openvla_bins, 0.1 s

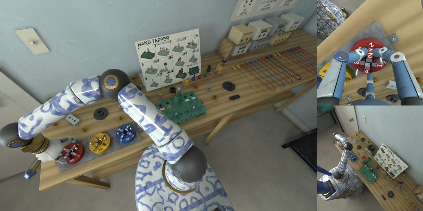R -419 232 603, 1 57 82, -74 -55 40, 51, tips 0 -13 146, 10 8 146, -65 37 147. Base. Head -22 55. Camera 674, 0 -57 -82

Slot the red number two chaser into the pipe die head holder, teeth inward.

128 128 128 128 128 128 65 128 128 128 128 128 128 128 128 128 128 128 128 128 128
